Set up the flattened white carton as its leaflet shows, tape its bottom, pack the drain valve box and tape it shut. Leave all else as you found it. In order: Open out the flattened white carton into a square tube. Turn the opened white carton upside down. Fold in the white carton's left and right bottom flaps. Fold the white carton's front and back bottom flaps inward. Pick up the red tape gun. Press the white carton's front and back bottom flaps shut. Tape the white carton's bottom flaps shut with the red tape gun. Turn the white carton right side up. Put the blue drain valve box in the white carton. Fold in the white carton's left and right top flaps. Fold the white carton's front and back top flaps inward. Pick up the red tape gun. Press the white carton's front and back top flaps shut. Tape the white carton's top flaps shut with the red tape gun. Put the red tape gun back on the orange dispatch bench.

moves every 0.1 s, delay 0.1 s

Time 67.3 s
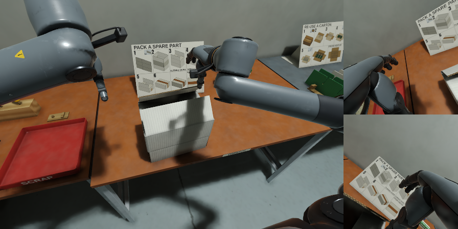C545 R521571372492591540475459588088t517494624i528599625m506599625r483600621e611557295 L446564345500600500552500415096t516531610i531376611m506374612r480375609e388542270 E486546

B500500455
R501500500 B500500449
L501499500 B500500443
B500500439
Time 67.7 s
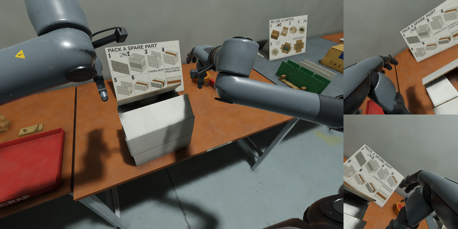C545 R521571372492591540475459588088t517494624i528599625m506599625r483600621e610557296 L446564345500600500552500415096t516531610i531376611m506374612r480375609e387542269 E486546

B500500435
L501500500 B500500430
R500499499 B500500426
B500500423
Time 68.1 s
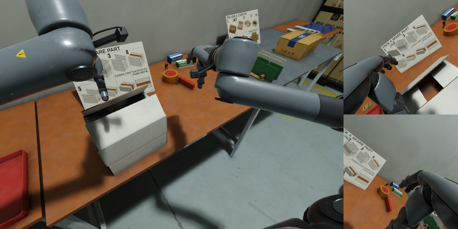C545 R521571372492591540475459588088t517494624i528599625m506599625r483600621e610557297 L447564345500600500552500415096t516531610i531376611m506374612r480375609e387542269 E486546

R501500499 B500500421
B500500418
L500500499500501500500 B500500416
B500500416
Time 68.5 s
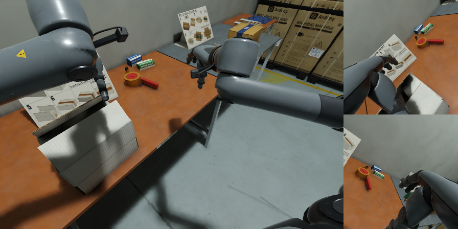C545 R521571372492591540475459588088t517494624i528599625m506599625r483600621e610557297 L447564345500600500552500415096t516531610i531376611m506374612r480375609e387542268 E486546

B500500416
L500499500 B500500416
B500500416
B500500417
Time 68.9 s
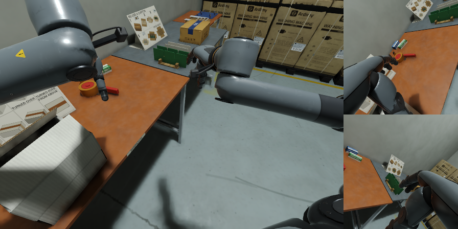C545 R521571372492591540475459588088t517494624i528599625m506599625r483600621e610557297 L446563345500600500552500414096t516531610i531376611m506374612r480375609e387542268 E486546

B500500419
B500500422
L500500499 B500500425
B500500428
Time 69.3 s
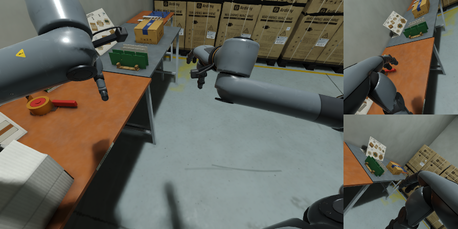C545 R521571372492591540475459588088t517494624i528599625m506599625r483600621e610557296 L446563345500600500552500414096t516531610i531376611m506374612r480375609e387542269 E486546

B500500432
B500500437
B500500442
L499500499 B500500447
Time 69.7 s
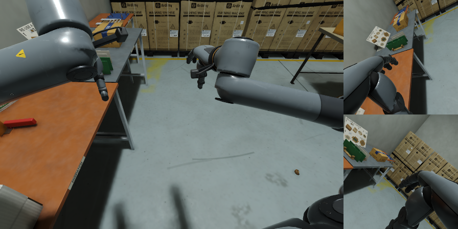C545 R521571372492591540475459588088t517494624i528599625m506599625r483600621e610557296 L447564345500600500552500414096t516531610i531376611m506374612r480375609e387542269 E486546

R499499500 B500500452
B500500459
R499500500 B500500465
L499500500500499500500 B500500471
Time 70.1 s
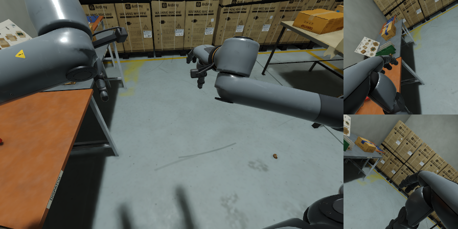C545 R521571372492591540475459588088t517494624i528599625m506599625r483600621e611557295 L446564345500600500552500414096t516531610i531376611m506374612r480375609e387542270 E486546

B500500477
L499499499 B500500484
R498500500 L498499499 B500500491
hold
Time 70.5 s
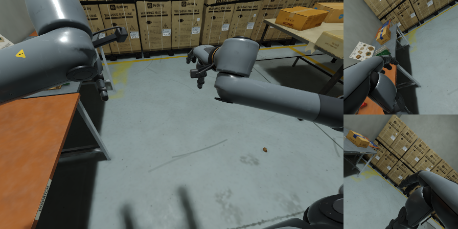C545 R521571372492591540475459588088t517494624i528599625m506599625r483600621e611557294 L446563345500600500552500415096t516531610i531376611m506374612r480375609e388542272 E486546

B505500501
B512500504
B520500508
B527500511
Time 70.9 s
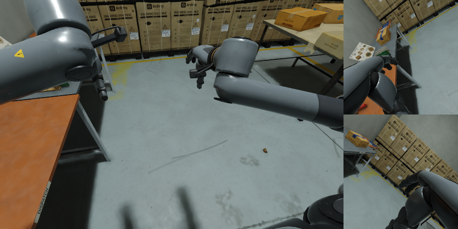C545 R520571373492591541475459588088t517494624i528599625m506599625r483600621e612557294 L446563345500600501552501415096t516531610i531376611m506374612r480375609e388542272 E486546

B534500512
B540500514
B546501517
B551501519
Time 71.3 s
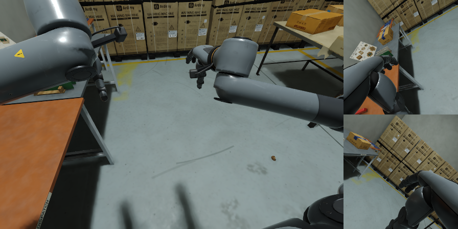C545 R520571372492591540475459588088t517494624i528599625m506599625r483600621e613557291 L446563345500600500552500415096t516531610i531376611m506374612r480375609e389542270 E486546

B556501519
B561501519
R499500501 L499501501 B564501521
L499501501 B566501522
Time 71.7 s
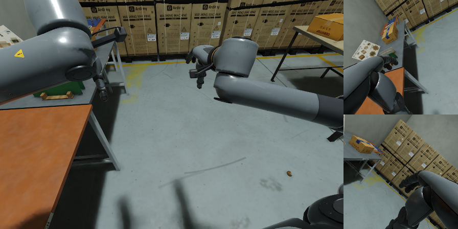C545 R520571372492591540475459588088t517494624i528599625m506599625r483600621e613557290 L446563345500600500552500415096t516531610i531376611m506374612r480375609e389542269 E486546

B568501523
B569502523
R499500500 B570502523
B569502522
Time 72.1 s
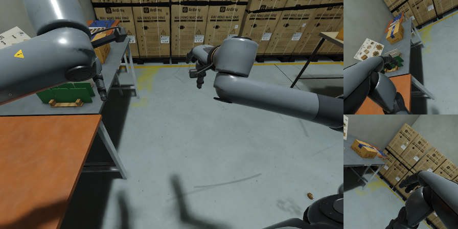C545 R520571372492591540475459588088t517494624i528599625m506599625r483600621e613557289 L446563345500600500552500415096t516531610i531376611m506374612r480375609e389542269 E486546

B567501521
B564501521
B562501520
B558501520
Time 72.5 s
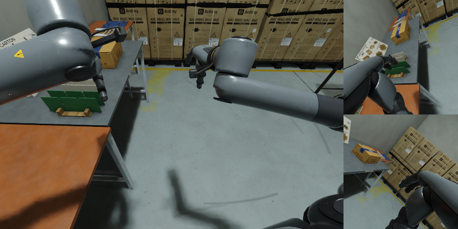C545 R520571372492591540475459588088t517494624i528599625m506599625r483600621e613557290 L446564345500600500552500415096t516531610i531376611m506374612r480375609e389542269 E486546

B553501518
R501499498 B548501516
R501499498 L501499498 B542501513
B536501511
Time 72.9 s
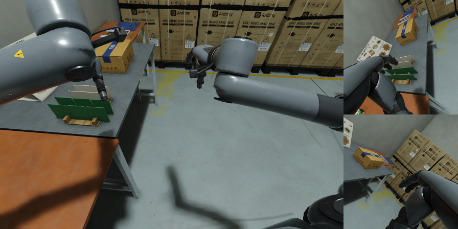C546 R521571372492591540475459588088t517494624i528599625m506599625r483600621e613557290 L446564345500600500552500415096t516531610i531376611m506374612r480375609e389542269 E486546

B530501509
B522500506
B515500503
B508500502
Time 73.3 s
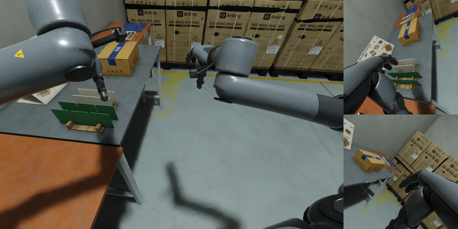C546 R520571372492591540475459588088t517494624i528599625m506599625r483600621e612557292 L446564345500600500552500415096t516531610i531376611m506374612r480375609e389542270 E486546

hold
hold
hold
hold
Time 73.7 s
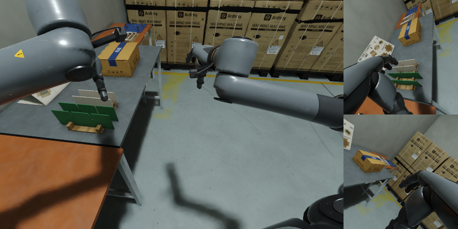C545 R520571372492591540475459588088t517494624i528599625m506599625r483600621e611557294 L446563345500600500552500415096t516531610i531376611m506374612r480375609e388542272 E486546

hold
hold
hold
hold
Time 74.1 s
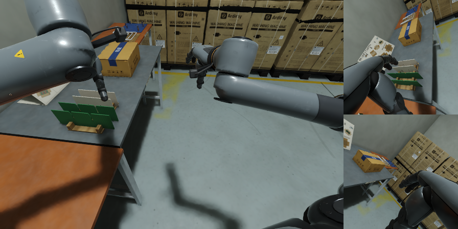C545 R520571372492591540475459588088t517494624i528599625m506599625r483600621e612557294 L446564345500600500552500415096t516531610i531376611m506374612r480375609e388542272 E486546

E508499
E529496
E560492
E593488
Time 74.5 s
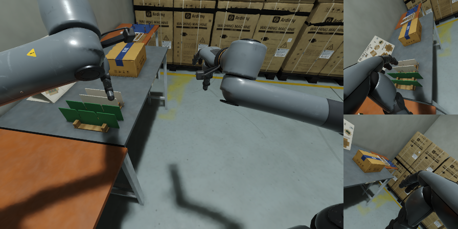C545 R530571370495591541481459589088t517494624i528599625m506599625r483600621e616557286 L454564348500600500546500411096t516531610i531376611m506374612r480375609e391542279 E490545

E620484
E638481
E646480
E642480
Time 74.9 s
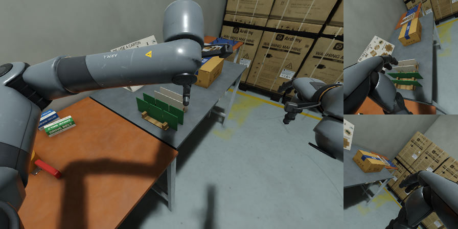C541 R595573337516591538528459587088t517494624i528599625m506599625r483600621e628559221 L518565355500600500496500400096t516531610i531376611m506374612r480375609e430543326 E519541

E627482
E601486
E568491
hold
